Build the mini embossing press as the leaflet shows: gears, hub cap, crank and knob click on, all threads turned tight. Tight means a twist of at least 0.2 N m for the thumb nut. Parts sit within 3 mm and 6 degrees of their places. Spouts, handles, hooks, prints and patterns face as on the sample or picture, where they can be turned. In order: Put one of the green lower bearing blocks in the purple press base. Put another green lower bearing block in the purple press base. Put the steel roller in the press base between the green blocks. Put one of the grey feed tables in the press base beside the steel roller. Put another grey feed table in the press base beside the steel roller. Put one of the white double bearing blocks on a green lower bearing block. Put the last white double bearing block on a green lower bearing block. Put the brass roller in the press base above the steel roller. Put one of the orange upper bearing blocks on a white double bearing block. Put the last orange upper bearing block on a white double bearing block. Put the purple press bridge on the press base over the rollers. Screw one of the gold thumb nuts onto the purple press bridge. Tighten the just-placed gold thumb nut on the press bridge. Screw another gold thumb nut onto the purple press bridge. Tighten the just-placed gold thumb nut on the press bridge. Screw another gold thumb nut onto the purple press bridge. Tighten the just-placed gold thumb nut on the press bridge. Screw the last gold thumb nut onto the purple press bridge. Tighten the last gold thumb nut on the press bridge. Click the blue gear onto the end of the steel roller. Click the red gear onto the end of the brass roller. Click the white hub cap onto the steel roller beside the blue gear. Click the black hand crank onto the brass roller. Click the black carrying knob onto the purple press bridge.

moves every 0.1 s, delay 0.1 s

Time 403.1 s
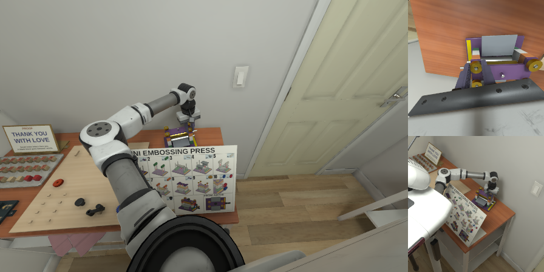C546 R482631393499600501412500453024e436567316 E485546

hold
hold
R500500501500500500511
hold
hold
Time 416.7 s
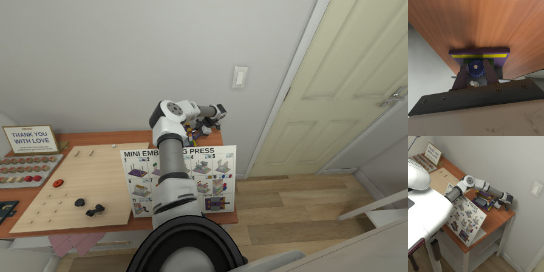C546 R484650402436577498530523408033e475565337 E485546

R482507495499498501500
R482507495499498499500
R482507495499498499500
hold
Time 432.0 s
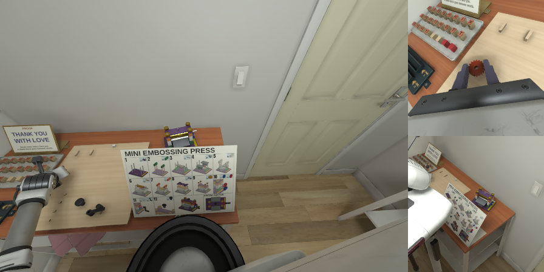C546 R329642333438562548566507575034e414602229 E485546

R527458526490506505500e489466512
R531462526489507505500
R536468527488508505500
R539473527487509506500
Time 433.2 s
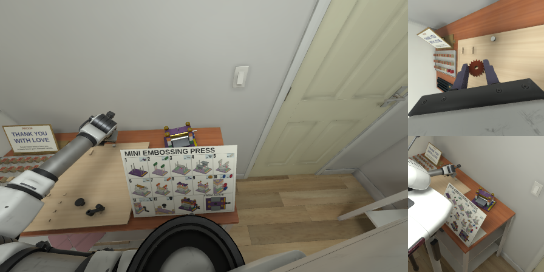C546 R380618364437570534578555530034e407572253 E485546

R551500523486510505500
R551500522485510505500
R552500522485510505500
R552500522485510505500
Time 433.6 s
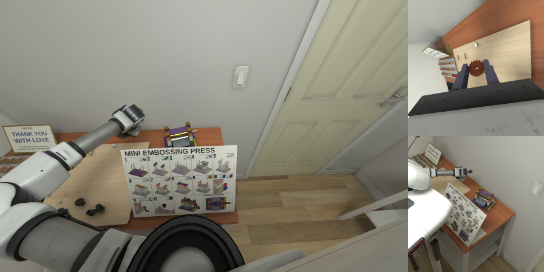C546 R401618374437572528576565506034e410566270 E485546

R552500521485511504500
R552500521485511503500
R552501520486511503500
R553501520486510503500
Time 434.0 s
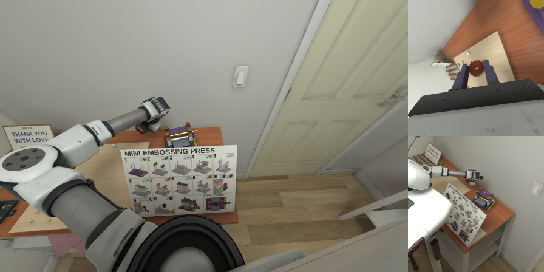C546 R423618383436574522571567480034e417561289 E485546

R553500519486511502500
R553500519485511502500
R553500518485511502500
R554500518485511502500
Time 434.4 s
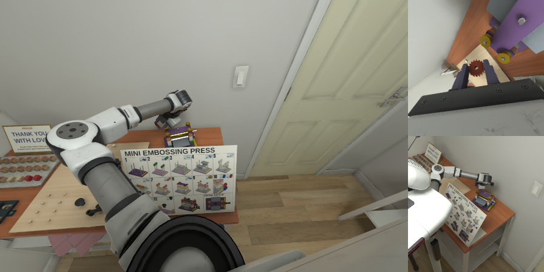C546 R444618391437576516564563456034e429559307 E485546

R553500518486511502500e542494537
R553500519486511502500e546490534
R553500519485511501500
R553502518485511501500
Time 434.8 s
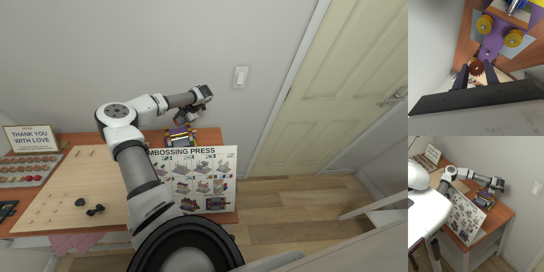C546 R467619398436577510554553434034e446557322 E485546

R552507517485512501500e553500527
R551512515485512502500e555504524
R546522512486511502500e550515520
R539534508487510501500
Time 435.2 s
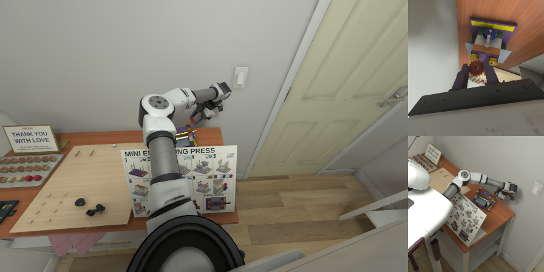C546 R488622405436577503541537416034e468558334 E485546

R525542503489509500500
R513543499492507500500
R501531496496504500500
R494516495
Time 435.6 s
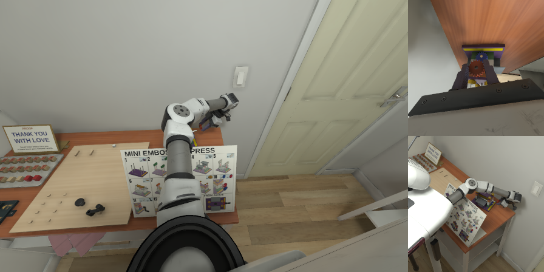C546 R497639406436576499530525408034e481568339 E485546

R493505496
R496502498
R499501500499500500500
hold
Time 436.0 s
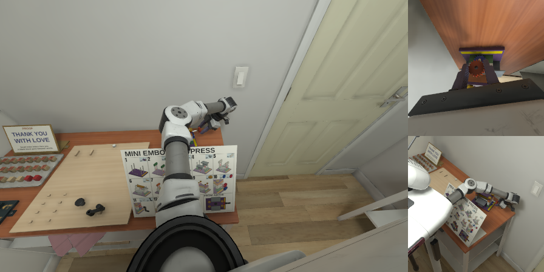C546 R495641405436577499530524408034e479570338 E485546

hold
hold
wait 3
R497499499
R494499498
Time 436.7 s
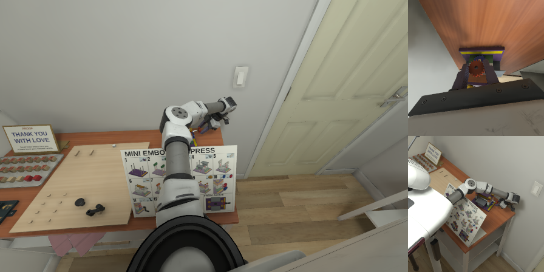C546 R495641405436577499530524408034e479570338 E485546

R493500498
R494500498
R494500498
R493500498
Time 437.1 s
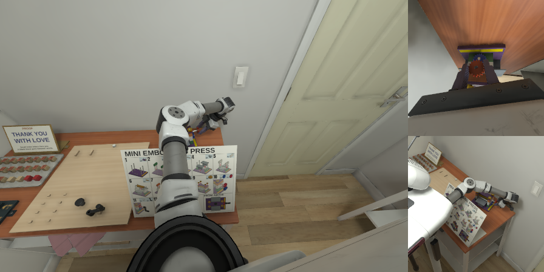C546 R492641404436577499530524408034e477570338 E485546

hold
hold
R500500500
hold
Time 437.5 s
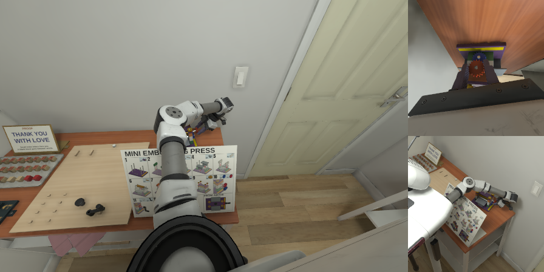C546 R491641404436577499530524408034e475569337 E485546

R499500500
R495500499
R491500497
R487500496
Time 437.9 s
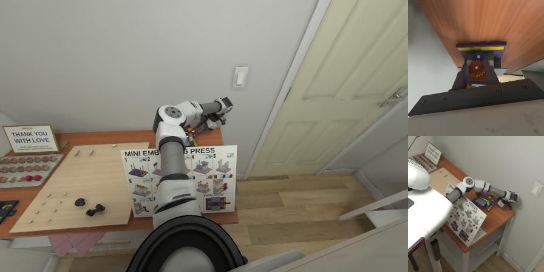C546 R490641403436577499530524408034e475569337 E485546

R486500496
R489500497
R492501497
R493502498500499499500
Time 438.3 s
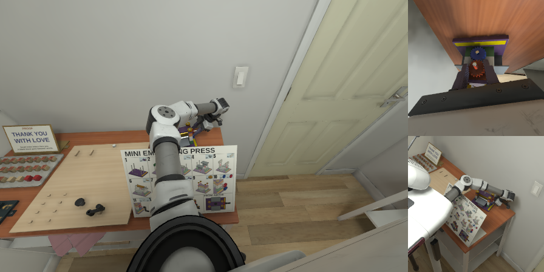C546 R485641402436577499530524408034e470568336 E485546

R491504498
R488505497500499499500
R486506496500498499500
R486507496
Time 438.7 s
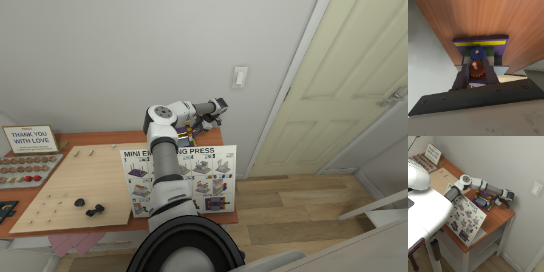C546 R484641402437578500530524408034e468568335 E485546

hold
hold
R484508496498498502500
R480508495
R479509494497497506500
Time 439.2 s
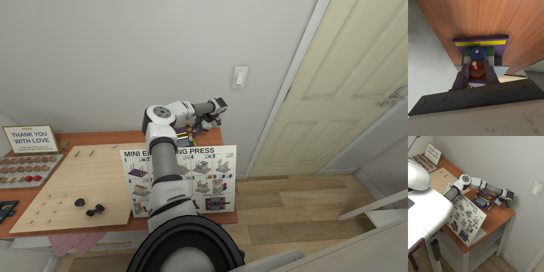C546 R483641402438578500530524408034e467567335 E485546

R481508495496497509500
hold
hold
R483507495499498501500
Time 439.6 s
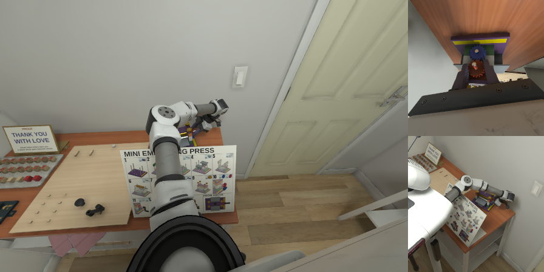C546 R483641401433575498529524407034e469568336 E485546

R483507495499498499500
hold
hold
R487505496499498501500
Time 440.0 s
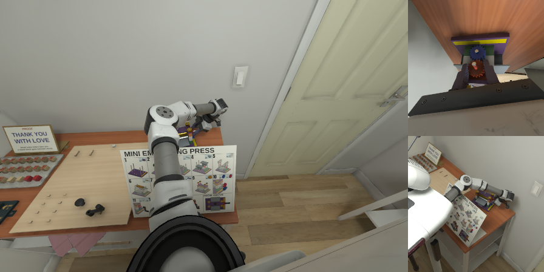C546 R483641401435576499530524407034e468568335 E485546

R491504497500499500500
R496502499
R500500500500500500500
R502500501500500500500
R504500501
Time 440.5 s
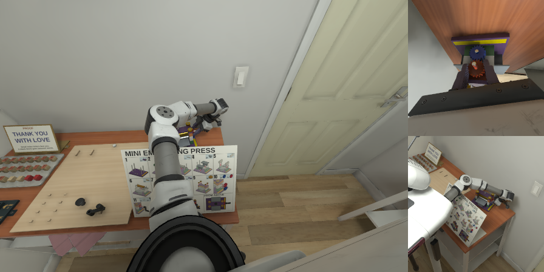C546 R484641402435576499529524407034e469568335 E485546

R504500501
hold
R502500500500500499500
hold
hold
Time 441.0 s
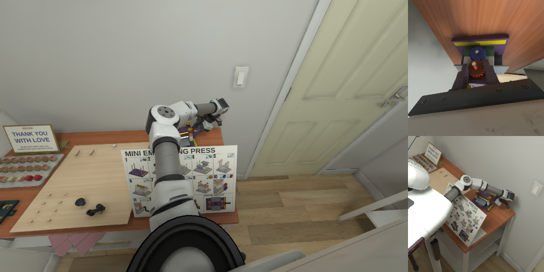C546 R485641402435576499530524408034e470568336 E485546

R500500500
R498500500500500500500
hold
R499500500500500500511
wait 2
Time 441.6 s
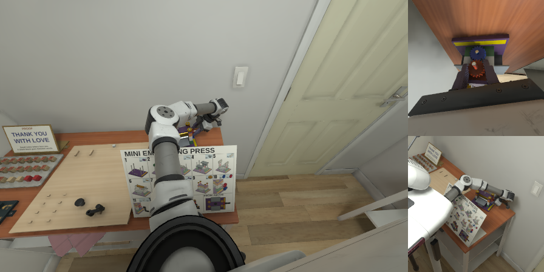C546 R484641402436576499530524408034e469568335 E485546

hold
hold
hold
R505493500
R511486501500500500493
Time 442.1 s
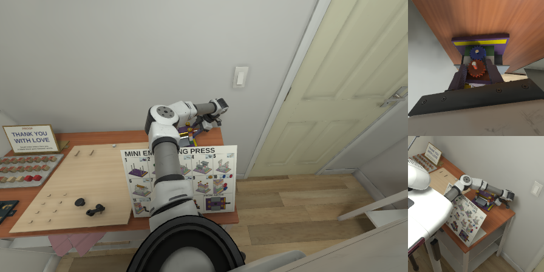C546 R484641402435576499530524407045e469568335 E485546

R513476505501500500500
R509469509502499499500
R494462516506498497500
R479462519509497494500
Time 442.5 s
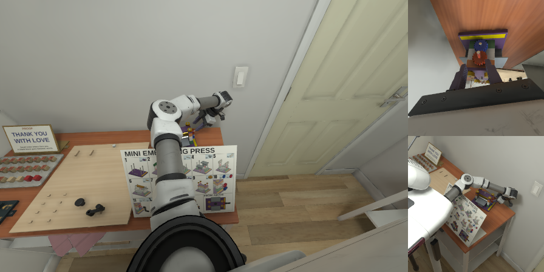C546 R488631404436577500531525408038e472564336 E485546

R463468516513496492500
R454478509515495490500
R448489502516494489500
R446495498516494489500e444496466
